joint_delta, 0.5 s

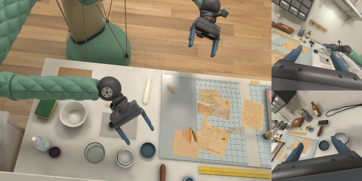R joints 56 64 -57 116 -150 59 81, 849 -379 154, 86 0 -51, -20 -92 -34, 94. L joints 38 32 -32 122 -124 44 20, 761 21 254, 58 -81 -11, -76 -58 30, 96. Torso joints 542. Camera 962 -574 1020, -27 32 -91, 65 76 7

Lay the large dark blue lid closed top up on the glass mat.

R529419428426470604402483 L419339549489273490636486
